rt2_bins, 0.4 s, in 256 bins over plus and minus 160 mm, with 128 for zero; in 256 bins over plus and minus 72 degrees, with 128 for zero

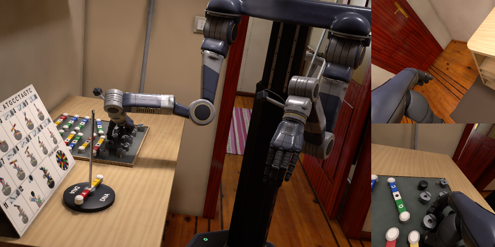R 215 -534 783, -7 -37 -93, -98 17 0, 39, tips 15 20 124, 24 74 125, 6 74 125, -10 40 66, -21 39 59. L 472 126 951, 0 0 -100, -100 0 0, 96, tips 15 12 123, 21 -106 124, 4 -106 125, -13 -107 122, -28 -104 102. Base. Camera 1460 254 1417, -87 -35 -35, -41 90 12

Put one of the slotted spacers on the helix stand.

0 128 128 124 128 128 128 171 128 131 128 128 124 128 128 125 128 128 128 128 128 128 128 128 128 128 128 128 128 0 128 128 128 128 128 128 128 128 128 128 128 128 128 128 128 128 128 128
